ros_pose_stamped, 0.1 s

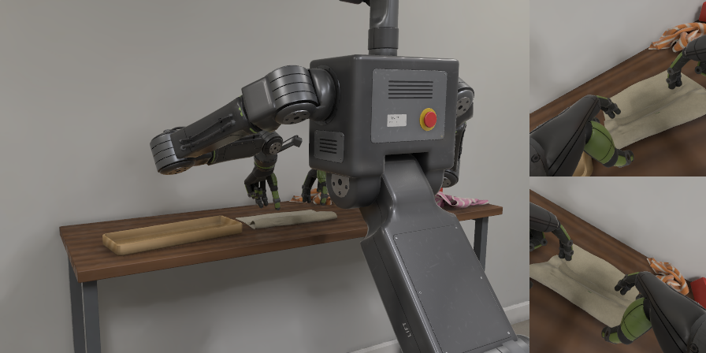R 427 -94 66, -9 21 -97, 100 1 -9, 70, tips 15 4 124, 24 89 125, 7 89 125, -10 41 66, -22 39 60. L 432 60 67, -8 -20 -98, -100 -2 9, 70, tips 15 -4 124, 24 -89 125, 6 -90 126, -10 -40 66, -22 -39 60. Base. Camera -835 729 376, 88 -45 -16, -46 -89 0
right_pose: {position: {x: 0.4269, y: -0.0936, z: 0.0662}, orientation: {x: -0.701, y: -0.704, z: -0.041, w: 0.105}}
right_gripper: {position: 0.0699}
right_thumb: {thumb_x: 0.0152, thumb_y: 0.0042, thumb_z: 0.1241}
right_index: {index_x: 0.0241, index_y: 0.0888, index_z: 0.1250}
right_middle: {middle_x: 0.0067, middle_y: 0.0894, middle_z: 0.1253}
right_ring: {ring_x: -0.0097, ring_y: 0.0407, ring_z: 0.0657}
right_little: {little_x: -0.0217, little_y: 0.0392, little_z: 0.0598}
left_pose: {position: {x: 0.4321, y: 0.0604, z: 0.0674}, orientation: {x: 0.712, y: -0.694, z: 0.041, w: 0.102}}
left_gripper: {position: 0.0702}
left_thumb: {thumb_x: 0.0150, thumb_y: -0.0043, thumb_z: 0.1243}
left_index: {index_x: 0.0238, index_y: -0.0895, index_z: 0.1251}
left_middle: {middle_x: 0.0063, middle_y: -0.0895, middle_z: 0.1255}
left_ring: {ring_x: -0.0098, ring_y: -0.0401, ring_z: 0.0658}
left_little: {little_x: -0.0217, little_y: -0.0391, little_z: 0.0595}
base: {forward: 0.0000, left: 0.0000, turn_left: 0.000}

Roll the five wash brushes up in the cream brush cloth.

right_pose: {position: {x: 0.4201, y: -0.0901, z: 0.0678}, orientation: {x: -0.700, y: -0.704, z: -0.070, w: 0.094}}
right_gripper: {position: 0.0695}
right_thumb: {thumb_x: 0.0153, thumb_y: 0.0043, thumb_z: 0.1241}
right_index: {index_x: 0.0241, index_y: 0.0890, index_z: 0.1250}
right_middle: {middle_x: 0.0066, middle_y: 0.0888, middle_z: 0.1248}
right_ring: {ring_x: -0.0096, ring_y: 0.0407, ring_z: 0.0658}
right_little: {little_x: -0.0216, little_y: 0.0392, little_z: 0.0599}
left_pose: {position: {x: 0.4257, y: 0.0570, z: 0.0692}, orientation: {x: 0.709, y: -0.696, z: 0.071, w: 0.089}}
left_gripper: {position: 0.0707}
left_thumb: {thumb_x: 0.0152, thumb_y: -0.0038, thumb_z: 0.1242}
left_index: {index_x: 0.0238, index_y: -0.0896, index_z: 0.1251}
left_middle: {middle_x: 0.0062, middle_y: -0.0891, middle_z: 0.1254}
left_ring: {ring_x: -0.0098, ring_y: -0.0400, ring_z: 0.0657}
left_little: {little_x: -0.0215, little_y: -0.0390, little_z: 0.0595}
